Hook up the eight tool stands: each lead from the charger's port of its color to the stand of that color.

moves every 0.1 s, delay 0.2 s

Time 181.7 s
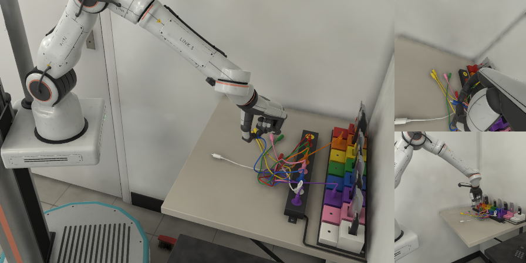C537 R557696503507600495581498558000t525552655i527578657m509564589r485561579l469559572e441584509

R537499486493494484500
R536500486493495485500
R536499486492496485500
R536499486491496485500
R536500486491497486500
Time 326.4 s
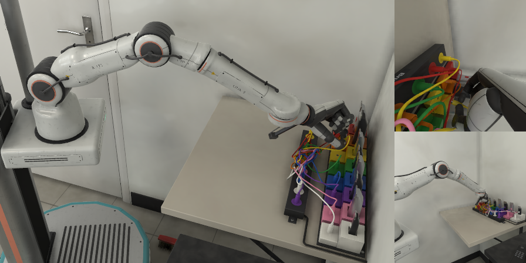C537 R627706511576558470542492591000t525551655i527578657m509564589r486562579l469560572e475622512

Rt500508497i501492496
hold
hold
R499503500500499500500
R499507501
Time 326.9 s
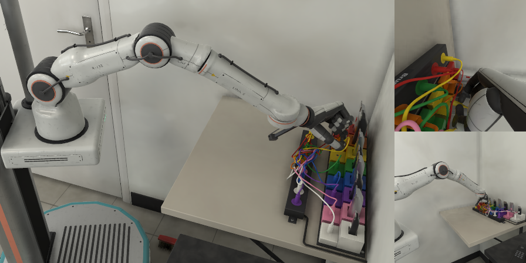C537 R627707511575559470542492591000t524551655i526578657m509564589r486562579l469560572e475623512

R499510501
R499509502
R499509501499499500500
R499508501
R499507500
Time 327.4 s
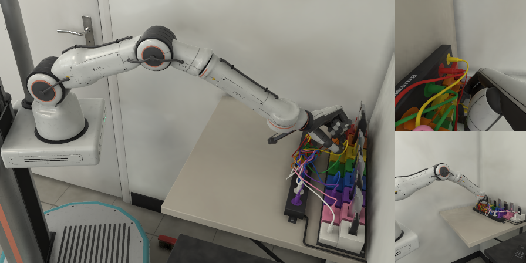C537 R627712512576559471540493591000t524551655i526578657m509564589r486562579l469560572e476625512

R499506500t501509496
R498504500t501510495i502490495
Rt501512495i502489494
R498500500t502513494i503488493
R498500500t502515493i503486492
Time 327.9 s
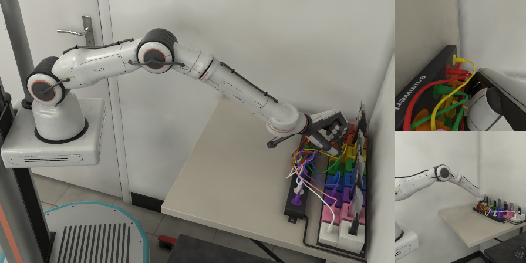C537 R627714512576558471540493591000t524551655i526577657m509564589r486562579l469560572e476627512

R497502500t502516492i503485491
R495503501500500500500
R494503502
R494503502
hold
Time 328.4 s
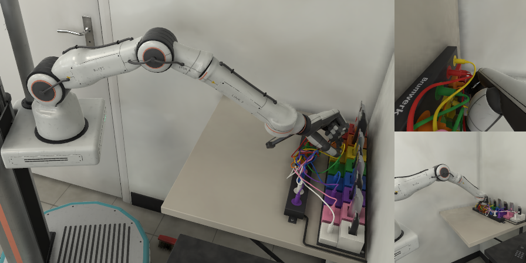C537 R626715512576558471540493591000t523552655i527578657m509564589r486562579l469560572e476626512

R499501500
hold
hold
hold
R498502500499500499500t504524487i504477485m500500501r500499501
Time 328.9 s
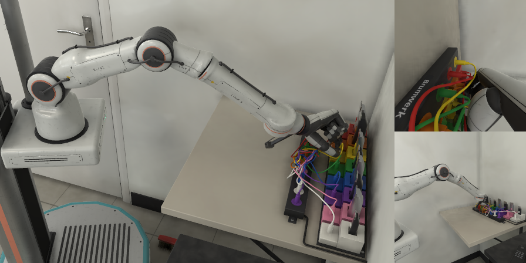C537 R625715513576558471540493591000t523552655i527578658m509564589r486562579l469560572e476625512

R498503500499500498500t505529483i505472480
R497503500499500498500t506530482
R498504500499500498500i506471479r500501499
R498506500500500498500t506530482
R498508500502500498500
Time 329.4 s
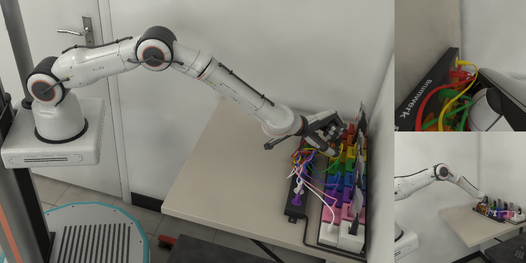C537 R625715513578556470540493591000t523552655i526578658m509564590r486561580l469560572e476625512

R498510499503500499500
R498511499503500499500
R498512499502500499500
R498513499
R498512499502500500500
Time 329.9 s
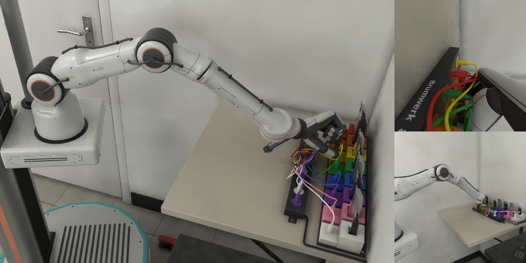C537 R625716512579555473540488591000t522553655i526578658m509564590r486561579l469560572e476627511

R498511500502500501500
hold
hold
R499504500i506471479
R499500500500501500500t506519489i504481486m500499503r500499502l501499502
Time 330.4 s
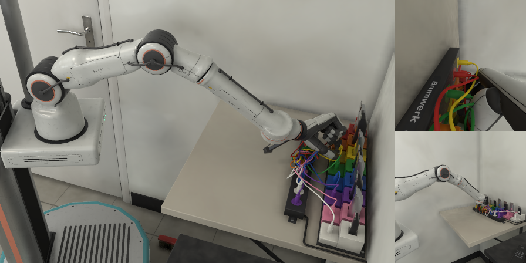C537 R625717512578556474540487591000t522553655i526578658m509564590r486561579l469560572e477627511

R499499500t503500497i500502495m499499508r500498505l501498504
R499498500500499499500t502485500i498517499m499498514r500495510l501497510
R496497501t502482500i498520499r500497511l501498506
R493494502t500481502i497520501m500500507l500499503
R490489504t501486501i498513500m500500503r500500503l500500502
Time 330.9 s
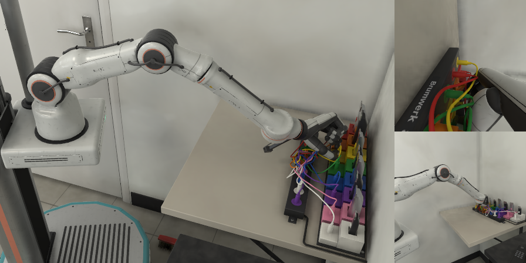C537 R625716513578557474540487591012t523543654i525591656m509561603r486557589l469556581e476626511

R487483505t501490501i499508500r500500502
R485477506t501497500l501499504
R484473506t500510498i501492498m500500498r500501499l501500501
R482474506t501522494i503480494m500500496r500500496l501500497
R480475507500500501500t503529490i505472489m500500495
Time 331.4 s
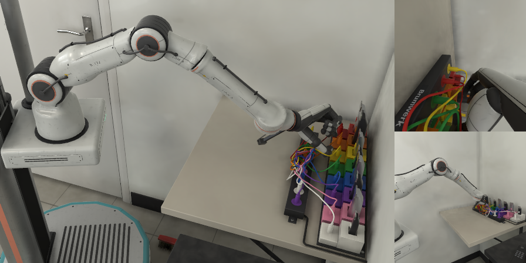C537 R617706516578556474540486591021t524538653i524599655m509562604r486557593l470556583e471615512

R476478508t499494502i499503503m500500502r500500502l500499502
R474481509500500502500t499484506m500500503r500500503l500500503
R471484509
R470484509500500502500m500501502r500500501l500500501
R469485509
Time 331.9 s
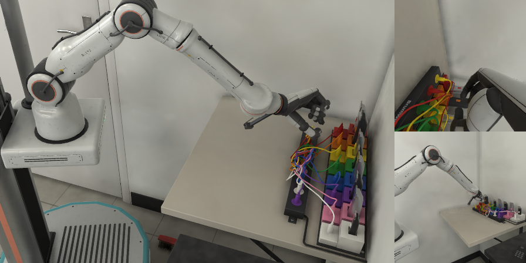C537 R605696520578557474540487591020t524538654i524597656m509561604r486557593l470556584e460599515

R468484509500500502500
R467484510
R468484510
R468484509500501501500
R467484509
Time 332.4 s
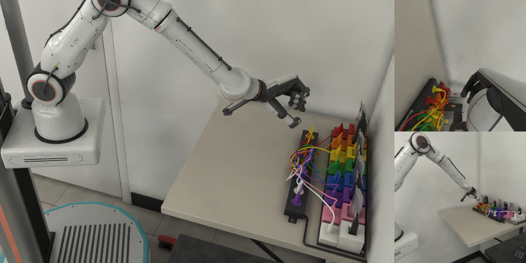C537 R588688525577559474540488591023t524536655i524598656m509562606r486557594l469555584e446587518

R466484509
R466484509500500500500
R466484509
R467485509500499499500
R470486508
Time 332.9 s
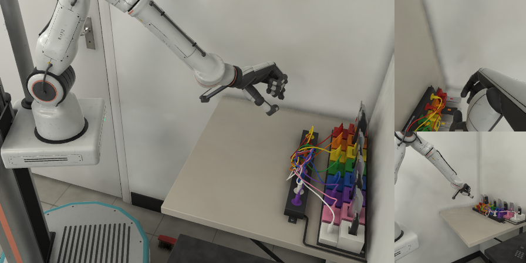C537 R568678530577558474541487590023t524536655i524598656m509562606r486557594l469555584e429577520

R473488507500500499500
R480490505
R487494504
R494497502
hold
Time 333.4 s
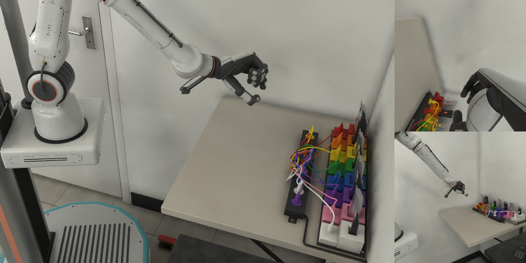C537 R557674533578557474540487591023t524536655i524598656m509562606r486557594l469555584e416573522

hold
hold
hold
hold
hold
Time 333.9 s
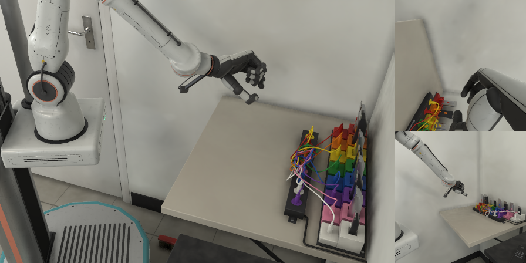C537 R557674533578557474540487591023t524536655i524598656m509562606r486557594l469555584e415573522

hold
hold
hold
hold
hold
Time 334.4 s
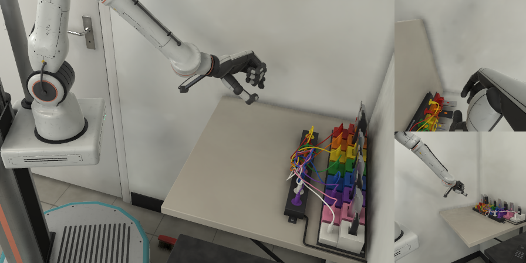C537 R557674533578557474540487591023t524536655i524598656m509562606r486557594l469555584e415573522

done
